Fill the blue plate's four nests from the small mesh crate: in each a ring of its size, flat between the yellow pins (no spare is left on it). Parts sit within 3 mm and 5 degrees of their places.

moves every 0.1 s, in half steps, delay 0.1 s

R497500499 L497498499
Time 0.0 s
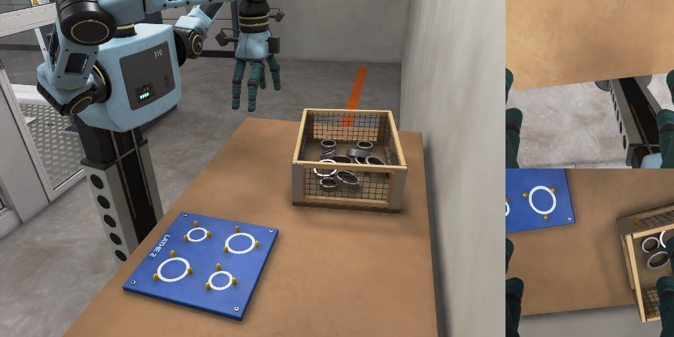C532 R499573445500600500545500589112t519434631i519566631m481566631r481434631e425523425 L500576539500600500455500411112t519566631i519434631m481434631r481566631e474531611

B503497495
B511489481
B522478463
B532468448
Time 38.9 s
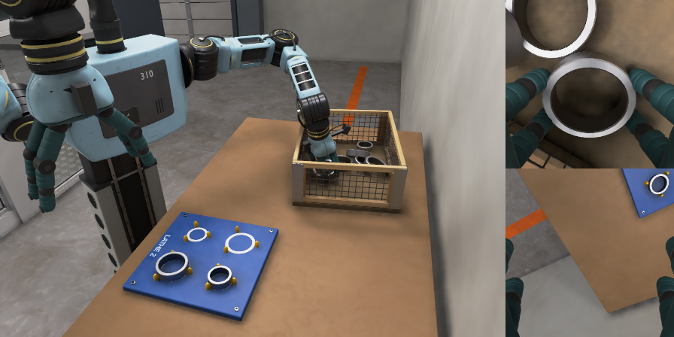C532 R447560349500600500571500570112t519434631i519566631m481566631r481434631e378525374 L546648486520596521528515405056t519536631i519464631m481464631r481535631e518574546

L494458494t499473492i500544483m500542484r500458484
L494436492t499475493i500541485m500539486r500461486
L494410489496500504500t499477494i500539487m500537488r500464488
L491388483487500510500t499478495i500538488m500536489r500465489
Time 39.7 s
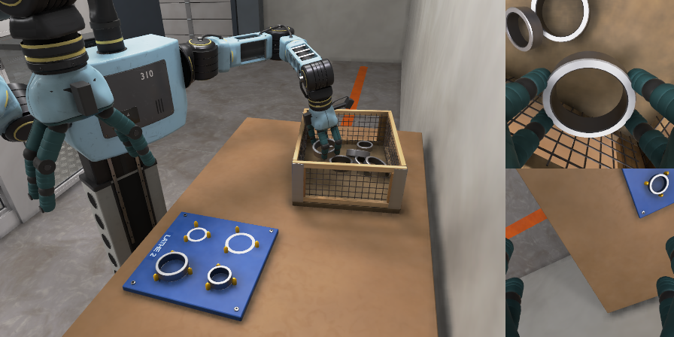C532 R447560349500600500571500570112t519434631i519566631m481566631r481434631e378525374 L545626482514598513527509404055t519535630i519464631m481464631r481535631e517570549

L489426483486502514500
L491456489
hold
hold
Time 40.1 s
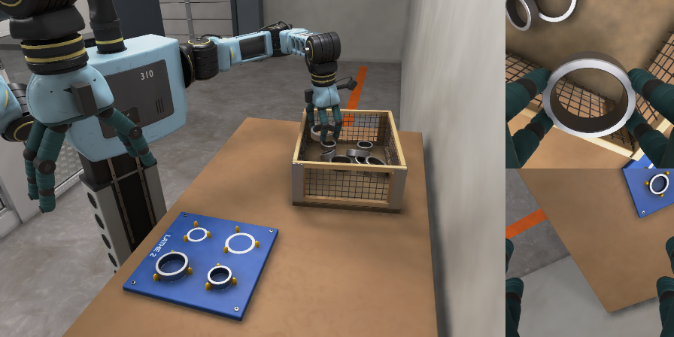C532 R447560349500600500571500570112t519434631i519566631m481566631r481434631e378525374 L543613479505600504526503403055t519535630i519464631m481464631r481535631e517569549

hold
hold
L482498485
L462500465
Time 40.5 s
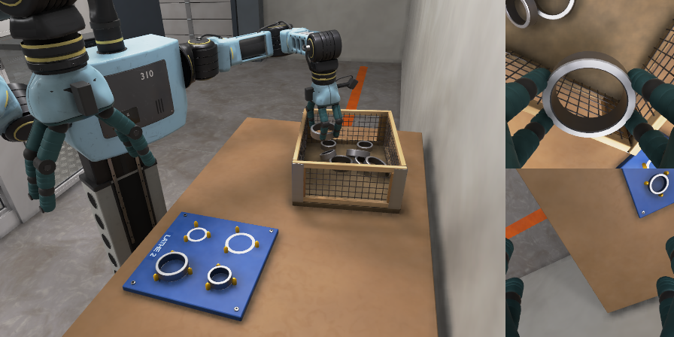C532 R447560349500600500571500570112t519434631i519566631m481566631r481434631e378525374 L542612478505600504526503403055t519535630i519464631m481464631r481535631e517568548

L439500439499502501500
L423500421
L412500410499502504500
L403500404
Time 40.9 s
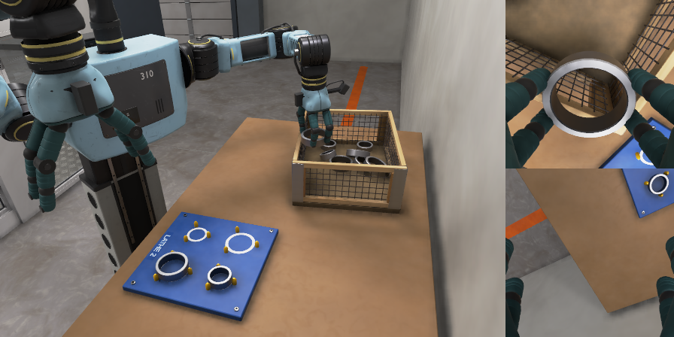C532 R447560349500600500571500570112t519434631i519566631m481566631r481434631e378525374 L534613469504600504525502403055t519535630i519464631m481464631r481535631e520569543

L400502402499502504500
L399508400497504503500e533502390
L399518400
L402530400497504503500
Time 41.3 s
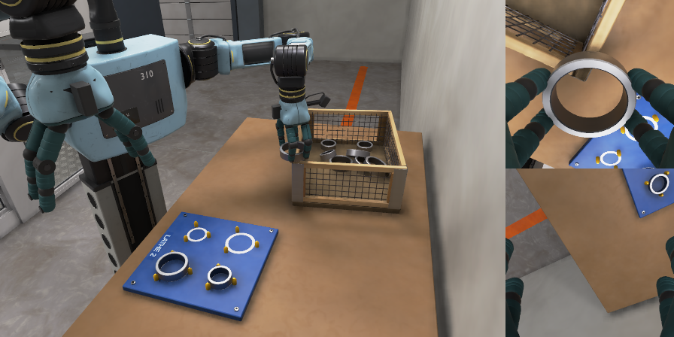C532 R447560349500600500571500570112t519434631i519566631m481566631r481434631e378525374 L518614453503600503524502403055t519535630i519464631m481464631r481535631e527570528

L405542406
L408554409497504503500
L410562411
L413570414497502503500
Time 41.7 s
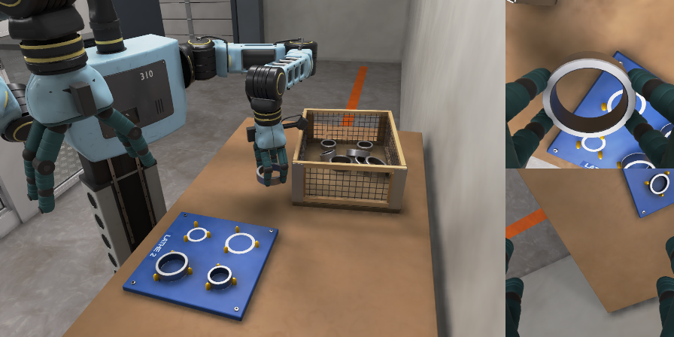C532 R447560348500600500571500570112t519434631i519566631m481566631r481434631e378525374 L502622435502600503522502402055t519535630i519464631m481464631r481535631e529574504

L419572420497502503500
L425572425
L435566435496502501500
L446560447
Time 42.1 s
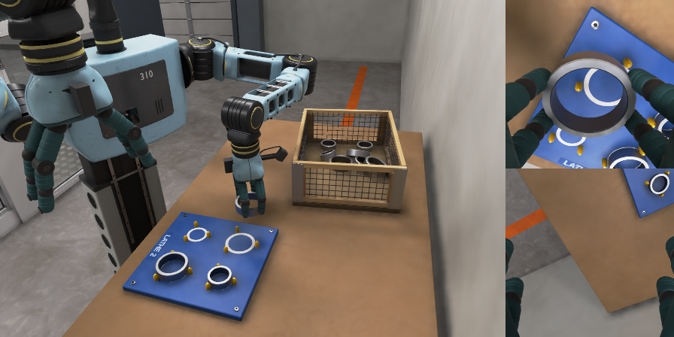C532 R447560348500600500571500570112t519434631i519566631m481566631r481434631e378525374 L491632424500600503521503402055t519535630i519464631m481464631r481535631e526578492

L463552463
L479546479
L490532490
hold
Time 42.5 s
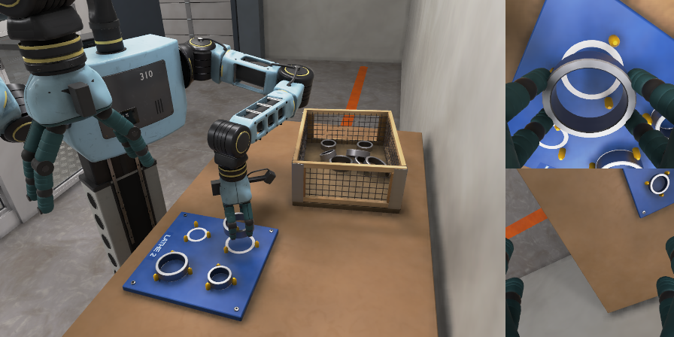C532 R447560348500600500571500570112t519434631i519566631m481566631r481434631e378525374 L484641417500600502520502402055t519535630i519464631m481464631r481535631e522583483

hold
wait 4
L500496503
L501496504
hold
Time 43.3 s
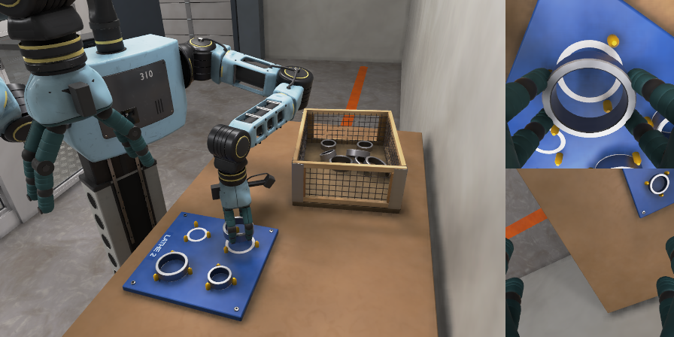C532 R447560348500600500571500570112t519434631i519566631m481566631r481434631e378525374 L484643417500600501520501402055t519535630i519464631m481464631r481535631e522584483

hold
hold
L500510503500502500500
L500522503
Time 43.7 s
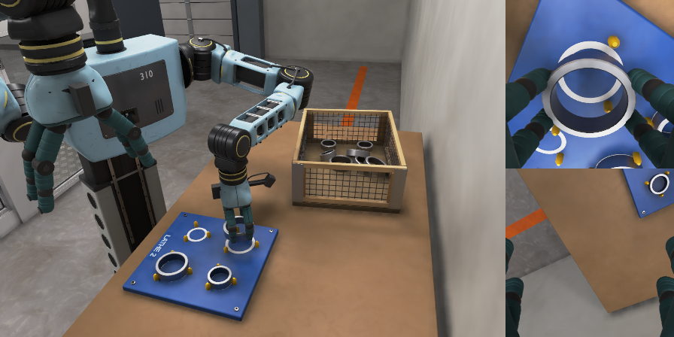C532 R447560348500600500571500570112t519434631i519566631m481566631r481434631e378525374 L485643417500600501520501402055t519535630i519464631m481464631r481535631e522584483

L499532501
L499532501
L497528503
L499524504
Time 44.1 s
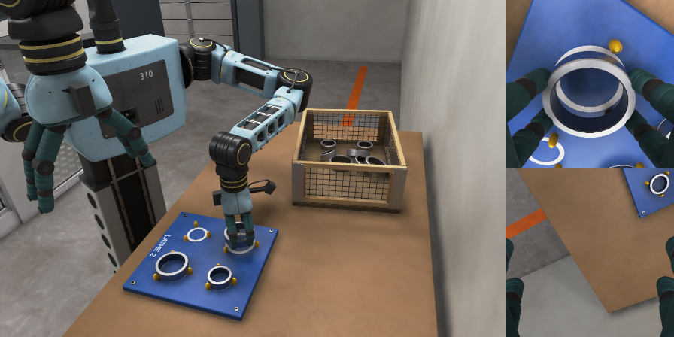C532 R447560348500600500571500570112t519434631i519566631m481566631r481434631e378525374 L485648417500600501519501402055t519535630i519464631m481464631r481535631e521586483

L500520503
L500516503
Lt499479496i501537488m501535489r501466489
L499504501i501537488m501535489r501466489
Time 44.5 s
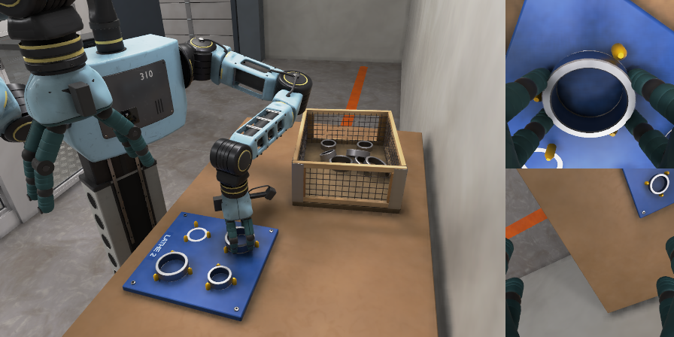C532 R447560348500600500571500570112t519434631i519566631m481566631r481434631e378525374 L485651417500600501519501402055t519535630i519464631m481464631r481535631e521587483

Li501537488m501535489r501466489
Lt499478496i501537488m501535489r501465489
Li501538488m501535489r501465489
Lt499478495i501538487m501536488r501465488
L499502501t500488498i501520496m501519496r501481496
Lt500500499i500499500m500501500r500501500
Lt500502500i500498500m500498500r500502500
Lt500504500i500496500m500496500r500504500
Lt500508501i500493500m500493500r500508500
